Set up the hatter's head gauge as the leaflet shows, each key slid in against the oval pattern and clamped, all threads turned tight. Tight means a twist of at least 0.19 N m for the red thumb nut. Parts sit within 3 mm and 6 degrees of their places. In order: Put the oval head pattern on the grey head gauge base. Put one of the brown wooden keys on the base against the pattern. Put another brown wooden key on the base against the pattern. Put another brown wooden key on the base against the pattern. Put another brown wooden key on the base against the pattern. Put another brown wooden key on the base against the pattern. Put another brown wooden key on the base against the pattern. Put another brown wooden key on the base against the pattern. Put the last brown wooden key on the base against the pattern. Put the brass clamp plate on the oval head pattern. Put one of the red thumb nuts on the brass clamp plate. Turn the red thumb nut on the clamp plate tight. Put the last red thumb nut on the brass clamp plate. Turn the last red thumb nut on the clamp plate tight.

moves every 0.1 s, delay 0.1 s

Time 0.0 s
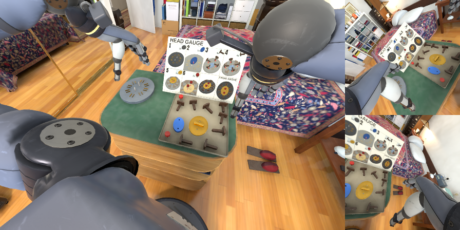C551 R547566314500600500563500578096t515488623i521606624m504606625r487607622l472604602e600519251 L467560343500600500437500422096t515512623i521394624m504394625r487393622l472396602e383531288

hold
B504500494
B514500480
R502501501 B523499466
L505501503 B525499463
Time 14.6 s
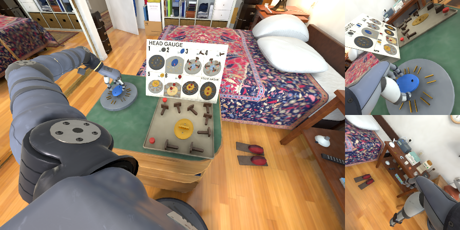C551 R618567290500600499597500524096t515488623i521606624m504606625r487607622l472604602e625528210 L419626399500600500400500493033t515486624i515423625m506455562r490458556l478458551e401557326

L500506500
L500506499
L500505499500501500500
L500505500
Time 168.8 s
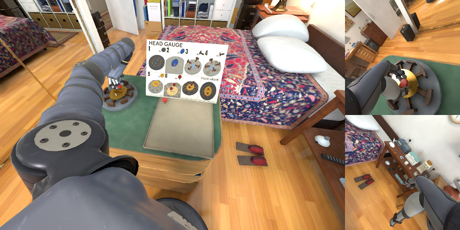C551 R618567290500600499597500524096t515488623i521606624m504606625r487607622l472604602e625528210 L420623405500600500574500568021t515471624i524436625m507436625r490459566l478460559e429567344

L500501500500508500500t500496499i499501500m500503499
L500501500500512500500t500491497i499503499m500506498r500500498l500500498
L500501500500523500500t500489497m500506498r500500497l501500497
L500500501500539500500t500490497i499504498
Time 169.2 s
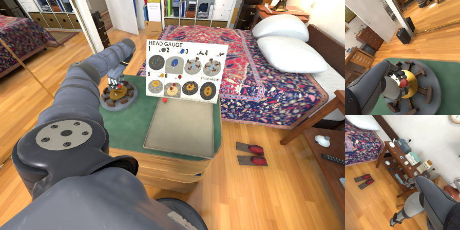C551 R618567290500600499597500524096t515488623i521606624m504606625r487607622l472604602e625528210 L420624405500600500581500558019t516471624i524437626m506436625r490459565l478460559e425567342

L500500500500549500500i499505498m500506498r500500497l501499498
L499500500500553500500t500490497r500500497l500500498
L499500500500554500500t500488497l500500498
L500500500500554499500t501486496i500505499m500506498r500500497l500500498
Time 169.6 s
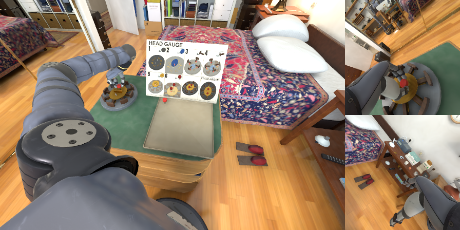C551 R618567290500600499597500524096t515488623i521606624m504606625r487607622l472604602e625528210 L420624405500600500600500494019t515470624i523437625m506437625r490459561l479460555e409562333

L500500500500554499500l500499498
L499500501500554499500t500486496r500499497l500499498
L499500501500553499500l500499498e478478473
L500501500500550499500
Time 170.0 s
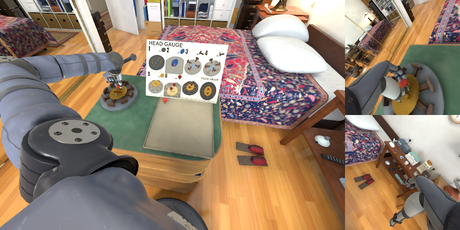C551 R618567290500600499597500524096t515488623i521606624m504606625r487607622l472604602e625528210 L420624405500600499563500423018t516470624i524438625m506437625r490459558l479459553e395551320

L500501500500545499500r499499499l500499499e491484485
L499501501500536499500e498484494
L499500501501529499500
L499500501501526499500t500487496m500507497r500499499
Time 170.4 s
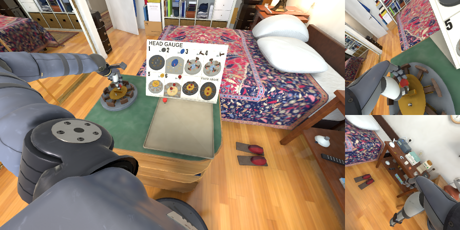C551 R618567290500600499597500524096t515488623i521606624m504606625r487607622l472604602e625528210 L420624405500600499501499400018t516470624i524437625m506437625r490458557l478458551e391543313

L499501502500525499500
L499500502500525500500t499489497m500506498r500499499
L500500501500526500500t499487496m500506498
L500500501500527500500
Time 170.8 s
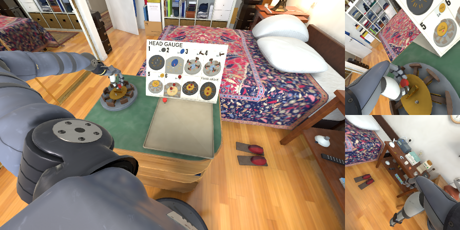C551 R618567290500600500597500524096t515488623i521606624m504606625r487607622l472604602e625528210 L420624405500600499464499407018t516470624i524437625m506437625r490457556l478458551e391544313

L500500501500528500500
L500500501500534500500
L500500501500541499500
L500500502500544499500
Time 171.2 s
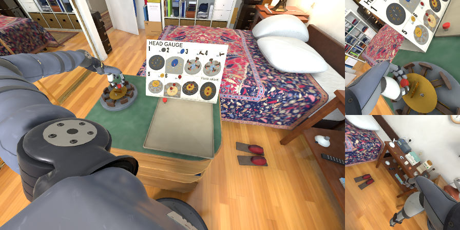C551 R618567290500600500597500524096t515488623i521606624m504606625r487607622l472604602e625528210 L420624405499600500427499432018t516470624i524437625m507437625r490457556l478458551e393550317

L500500502500542500500
L500500502500539500500
L501500501500528500500
Lt496487496i498506498
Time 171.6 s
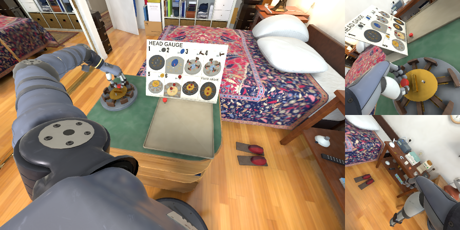C551 R618567290500600500597500524096t515488623i521606624m504606625r487607622l472604602e625528210 L420624405500600501401500487018t517470624i524437625m507437625r490457556l478458551e406559331

hold
hold
L500500500500500500500
hold
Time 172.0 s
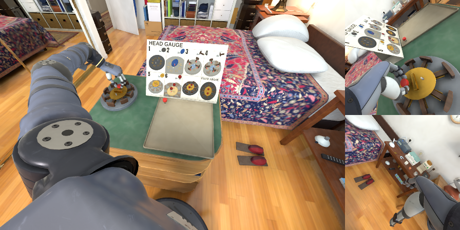C551 R618567290500600500597500524096t515488623i521606624m504606625r487607622l472604602e625528210 L420624405500600501400500498018t516470624i523437625m507437625r490457556l478458551e409561333

hold
hold
hold
L501500501499499500500t498494498i500503499m500503499
L501499502499498501500t500499500i500500501m500501500
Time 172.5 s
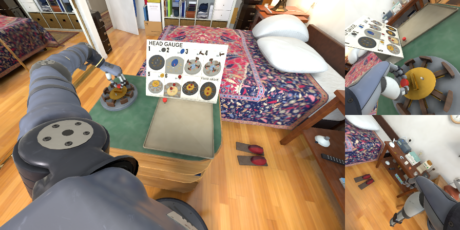C551 R618567290500600499597500524096t515488623i521606624m504606625r487607622l472604602e625528210 L420624405501600501400501498018t516470624i523437625m507437625r490457556l478458551e409561333

L501498501499493501500t500501500i500498500m500498500
L501498501499486500500t500502500i500497500m500497500
L500499500499473500500t499503500i500496500m500495500
L500499500500460500500i500497500
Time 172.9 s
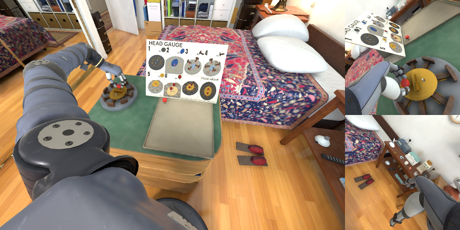C551 R618567290500600499597500524096t515488623i521606624m504606625r487607622l472604602e625528210 L420623405500600500401500487023t517473624i524435625m507435625r490457556l478458551e406559330

L500499498500457500500
L500500498500459500500
L500500500500461500500i500499500m500499500r500501502l500501501
L500499500501466500500t499501500r500502506l501502505
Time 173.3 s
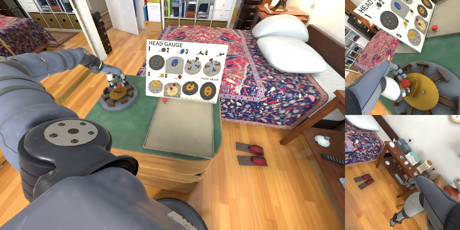C551 R618567290500600499597500524096t515488623i521606624m504606625r487607622l472604602e625528210 L420624405500600499426499433028t516475624i524432625m507432625r490457556l478458551e393550318

L500499500501472500500i500499500r500501505l500501503
L500499500500474500500i500499500r500501503l501501505
L500500500500474500500r500500502l500501504
L500500500500475500500r500500502
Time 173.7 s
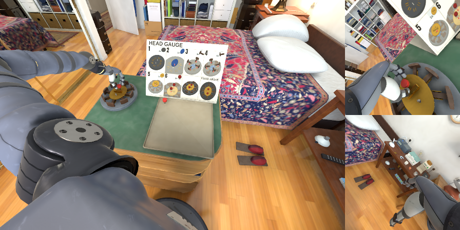C551 R618567290500600499597500524096t515488623i521606624m504606625r487607622l472604602e625528210 L420623405500600499463499407030t515476624i524431625m507431625r490459561l478460555e391543313

L501500500500475500500r500500502
L500500500500474500500r500500502l501500501e500504501
L500500500500474500500r500500502l501500501e498512500
L500499501501469500500r500500502
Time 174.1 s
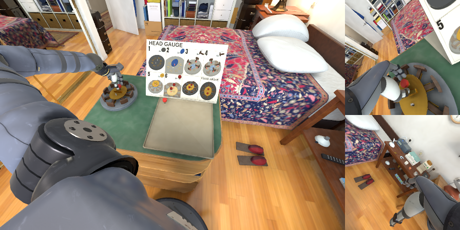C551 R618567290500600499597500524096t515488623i521606624m504606625r487607622l472604602e624528210 L420623405500600499500499400030t515476624i524431625m507431625r490459564l478461559e392540314

L500500501500459500500
L500500501500450501500r500501501
L500500500500447501500
L500500500500446501500
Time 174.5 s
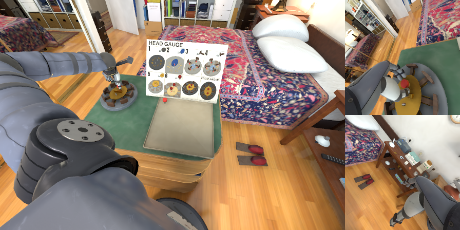C551 R618566290500600499597500524096t515488623i521606624m504606625r487607622l472604602e625528210 L420623405500600500556500417030t515476624i524431625m507431625r490459566l479461559e394548319

L500501500499445500500e531534531
L501501499499445500500
L501500500499446501500
L501501499499447501500e543521526
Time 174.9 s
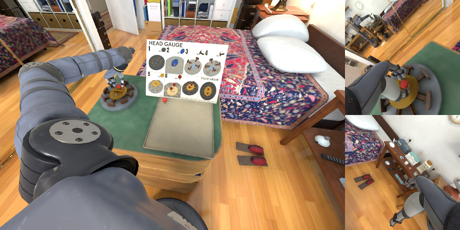C551 R618567290500600499597500524096t515488623i521606624m504606625r487607622l472604602e625528210 L420623405501600501599499484030t515476624i524431625m507431625r490460566l479461559e406561331

L501501499499450500500
L501501499499455500500
L501501499499473500500e528500513
L501500499500491500500
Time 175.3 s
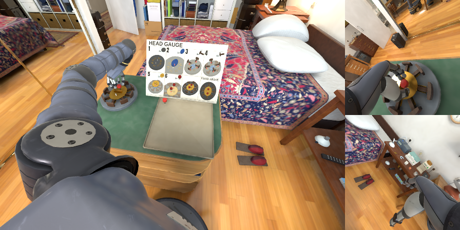C551 R618567290500600499597500524096t515488623i521606624m504606625r487607622l472604602e625528210 L420623405500600500583500556030t515476624i524431625m507431625r490460566l479461559e425569341

hold
hold
hold
hold
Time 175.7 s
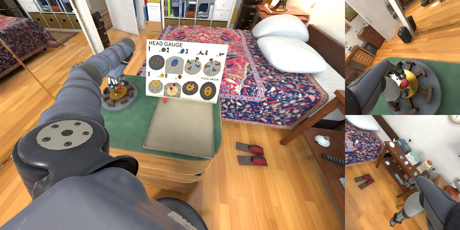C551 R618567290500600499597500524096t515488623i521606624m504606625r487607622l472604602e625528210 L420623405500600500578500563030t515476624i524431625m507431625r490460566l479461559e427568343

L500501500500501500500t500495500i500505500m500505500
hold
L500501500500502500500t500495500i500505500m500505500
L500502500500503500500t500496500i500505500
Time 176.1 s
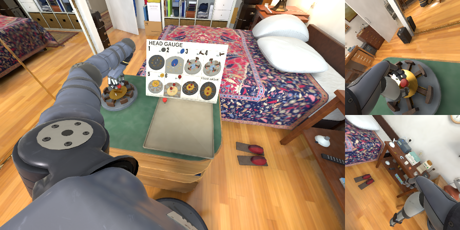C551 R618567290500600499597500524096t515488623i521606624m504606625r487607622l472604602e625528210 L420623405500600500578500562023t515472624i524434625m507434625r490460566l479461559e427568343

L500501500500504500500t500496500i500505500m499500500
L500501500500505500500t500498499i500501499m500502499
L500501500500509500500t500493497i499503498m500505498r500500499l500500499
L500501500500515500500t500488496i499505498m500507498r500500497l500500497
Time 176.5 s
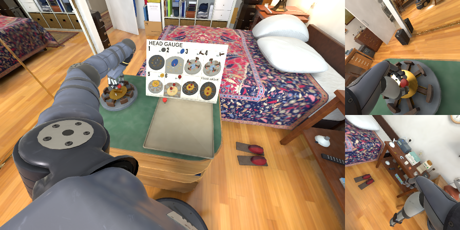C551 R618567290500600499597500524096t515488623i521606624m504606625r487607622l472604602e625528210 L420624405500600500582500557020t516471625i524437626m506435625r490460566l479461559e425568342

L500501500500529500500t500489497m500506498l501500497
L500500500500542500500t500491498m500505499r500500497
L500500500500547500500t500490498m500505498r500500497l501499498
L499500500500548499500t500488497i499505499m500506498l500500498
